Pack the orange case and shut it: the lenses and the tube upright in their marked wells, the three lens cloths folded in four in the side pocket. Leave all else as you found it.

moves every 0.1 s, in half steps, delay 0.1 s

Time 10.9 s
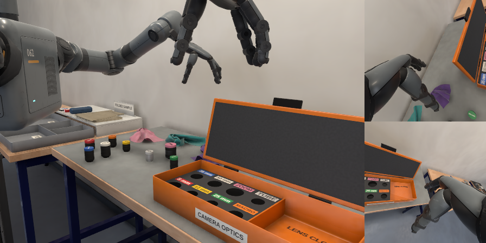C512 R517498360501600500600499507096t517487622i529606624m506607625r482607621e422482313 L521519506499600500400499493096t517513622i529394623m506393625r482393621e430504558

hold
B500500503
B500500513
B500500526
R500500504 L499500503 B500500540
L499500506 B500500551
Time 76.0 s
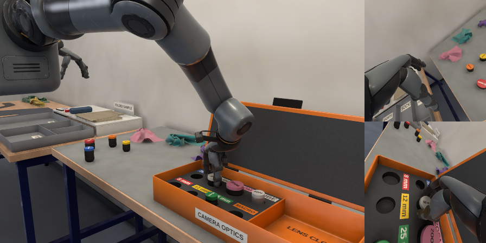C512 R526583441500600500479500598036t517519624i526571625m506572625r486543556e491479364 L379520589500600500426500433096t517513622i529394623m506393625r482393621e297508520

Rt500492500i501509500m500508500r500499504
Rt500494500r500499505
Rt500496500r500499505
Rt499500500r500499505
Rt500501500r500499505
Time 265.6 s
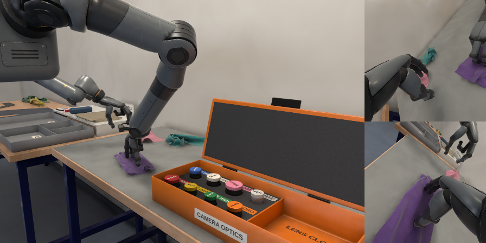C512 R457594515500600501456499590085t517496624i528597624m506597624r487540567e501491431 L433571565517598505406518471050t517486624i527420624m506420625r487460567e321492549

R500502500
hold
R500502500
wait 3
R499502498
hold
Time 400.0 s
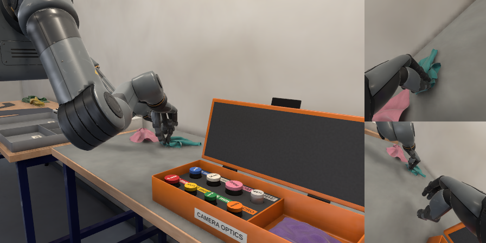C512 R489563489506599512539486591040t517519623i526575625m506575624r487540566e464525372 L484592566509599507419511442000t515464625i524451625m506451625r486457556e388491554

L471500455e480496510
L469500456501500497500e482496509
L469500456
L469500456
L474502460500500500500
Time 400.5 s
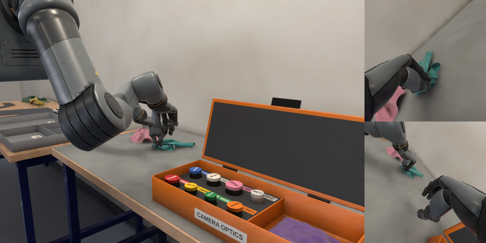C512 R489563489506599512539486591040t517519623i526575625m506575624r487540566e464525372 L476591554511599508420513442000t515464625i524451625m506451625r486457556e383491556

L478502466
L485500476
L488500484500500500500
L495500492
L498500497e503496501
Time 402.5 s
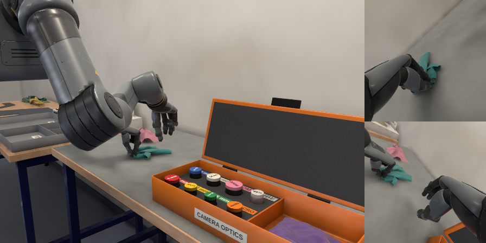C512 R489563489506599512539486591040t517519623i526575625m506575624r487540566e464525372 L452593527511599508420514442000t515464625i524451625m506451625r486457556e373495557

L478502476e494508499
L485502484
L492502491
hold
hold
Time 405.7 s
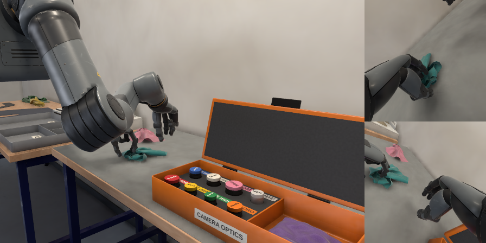C512 R489564491505599512539487591040t517519623i526575625m506575624r487540566e465527374 L447588523511599508420514442040t517482624i526425625m506425625r487460567e370494559

R504514540498504501500 L504454540499496503500e484456515
R503514541498504501500 L509472558498496504500e483458514
R504514543497504502500 L514488570496496505500
R505514542 L515496576496494505500
R505516542497504499500 L517496575496494505500
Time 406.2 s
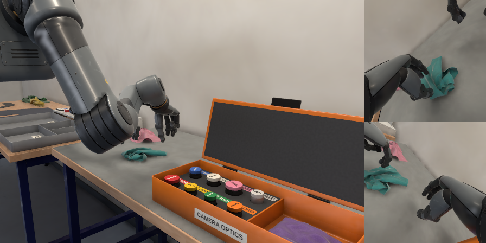C512 R490568502504599509543490590040t517519623i526575625m506575624r487540566e467532388 L449579536508599506422510439040t517482624i526425625m506425625r487460567e366482562

R505516542497504499500 L515498576496494505500e496474505
R504514540498504501500 L514496574496494505500e502476503
R504512536498504501500 L513496565498494504500e504482502
R504510528 L512498552497494502500e501488502
R501506521498502501500 L509498540e503492501
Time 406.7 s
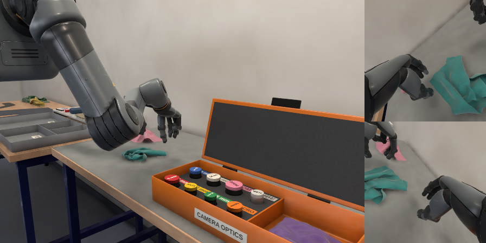C512 R492572512504600507546492588040t517519623i526575625m506575624r487540566e467534398 L452579554504600503425505435040t517482624i526425625m506425625r487460567e365477563

R501506513 L506498527499498503500
R500502507 L503498515
L500500504500500500500
hold
hold
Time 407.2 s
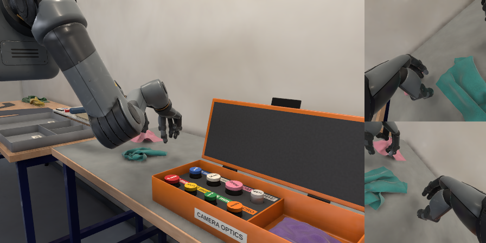C512 R492573515503600506547493588040t517519623i526575625m506575624r487540566e468534402 L454579560503600502426503433040t517482624i526425625m506425625r487460567e366476563

R500500500 L502504499500496500500t500499500m500501500
L505510497500492500500t500495500i500502500m500503500r500500499
L509516496498486501500t500499500m500501500r500501500
L511522495498482501500r500500501
L513528494498478501500t500501500r500500501
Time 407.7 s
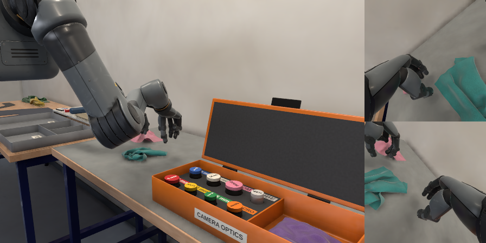C512 R492573515503600506547493588040t517519623i526575625m506575624r487540566e468534402 L455581560502600501431503428036t517479624i526426625m506427625r487460566e369479562

L513532494498474501500
L514528496498476501500
L511526495499480503500
L509518496498484501500
L506512498500490500500e517508494
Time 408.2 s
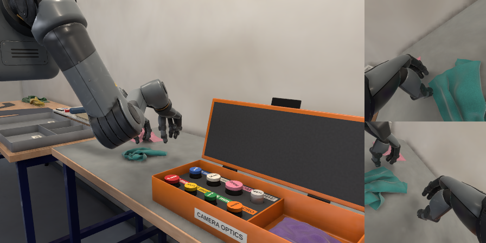C512 R492573515503600506547493588040t517519623i526575625m506575624r487540566e468534402 L458589558500600500447501415037t517480624i526427625m506426625r487460567e376487560

L502506499
L500502500500498500500
hold
hold
L501502497
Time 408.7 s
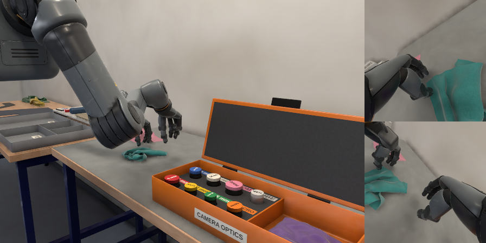C512 R492573515503600506547493588040t517519623i526575625m506575624r487540566e468534402 L459590558500600500450500413037t517480624i526427625m506426625r487460567e378487559

L500506496
L498512497
L498516497
L499516498
L500516500
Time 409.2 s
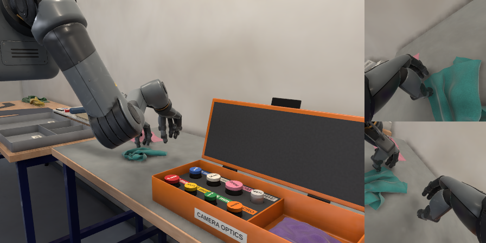C512 R492573515503600506547493588040t517519623i526575625m506575624r487540566e468534402 L459593557500600500450500413037t517480624i526427625m506426625r487460567e378489558

L500514500
L500510500
hold
L499502498
hold
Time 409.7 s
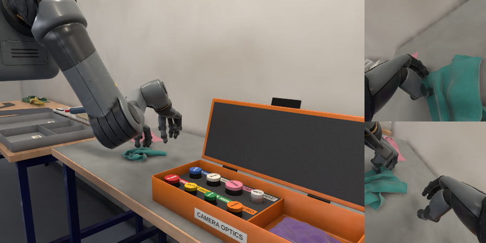C512 R492573515503600506547493588040t517519623i526575625m506575624r487540566e468534402 L459595557500600500450500413037t517480624i526427625m506426625r487460567e378491558

hold
L500502500
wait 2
L499502498t500497500i500502500m500503500
L498502497t500495500i500505500m500505500
L497502495m500505500
L497502495t501495500i500505500m500506500
L497502495t501496500i500505500m500506500
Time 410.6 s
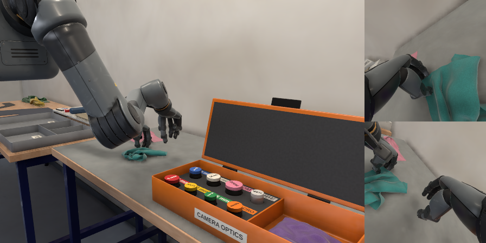C512 R492573515503600506547493588040t517519623i526575625m506575624r487540566e468534402 L458595556500600500450500413028t516476624i526431625m506431625r487460567e378491558

L497502495t500496500i500505500m500506500
L497502495t500496500i500505500m500506500
L497502495t500496500i500505500m500506500
L497502495t500496500i500505500m500506500
L497502495t500496500i499505500m500506500
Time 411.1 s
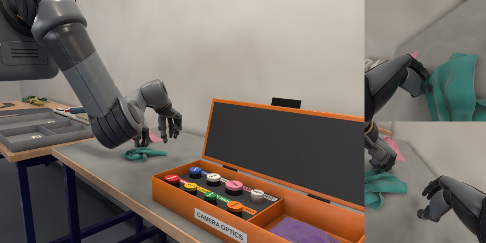C512 R492573515503600506547493588040t517519623i526575625m506575624r487540566e468534402 L457595555500600500450500413014t516470623i525438625m506440625r487460567e378491558

L497502495t500496500i499506500m500506500
L497502495t500496500i499506500m500506500
L496504493t500496500i499506499m500506499
L496504493t500495500i499507499m500506499
Lt500495500i499507499m500505499
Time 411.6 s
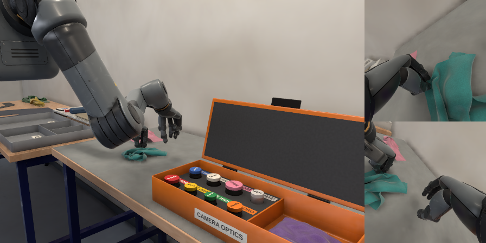C512 R492573515503600506547493588040t517519623i526575625m506575624r487540566e468534402 L457595554501600500450501413002t516464624i524444625m506449625r487460567e377492558

Lt500495500i500502499
Lt501497499i500503499m500502499
L497504499t501493498i500504499m500505498r500500498
Lt501489496i499507498m500508496r500500497
Lt502483494i499509497m500510495
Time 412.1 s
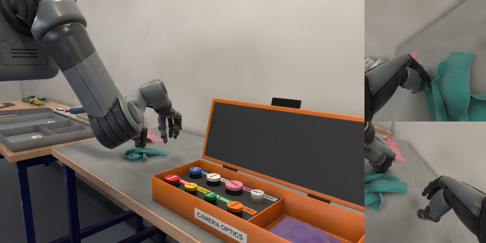C512 R492573515503600506547493588040t517519623i526575625m506575624r487540566e468534402 L457595554501600500450501413000t517462624i524449625m506449626r487460566e377492558

Lt502481493i499508496m500511494r500500497
L497502499r500500497
Lr500500497
Lr500500497
Lr500500497
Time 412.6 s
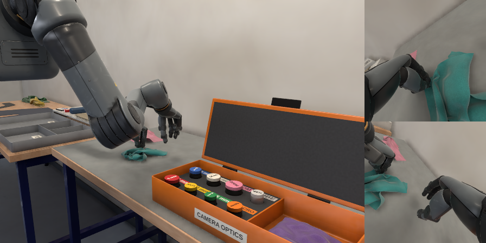C512 R492573515503600506547493588040t517519623i526575625m506575624r487540566e468534402 L456595554500600500450500413000t516461624i524452623m506450625r487460562e377492558

hold
Lr500499497
hold
L498498501
L498496501r500499499e502490503
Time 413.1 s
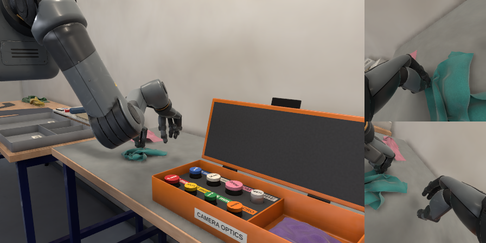C512 R492573515503600506547493588040t517519623i526575625m506575624r487540566e468534402 L456595553500600500450500413000t516461624i524452623m506450625r487459557e377492558

L498492501
L498488501r500498499
L498484501
L499482503
L498482501
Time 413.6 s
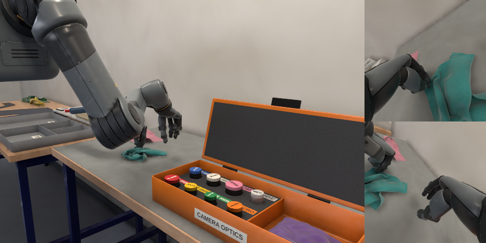C512 R492573515503600506547493588040t517519623i526575625m506575624r487540566e468534402 L456593554500600500450500413000t516461624i524452623m506450625r486457556e376489559

L498484501
L499488503
L501492502
hold
hold
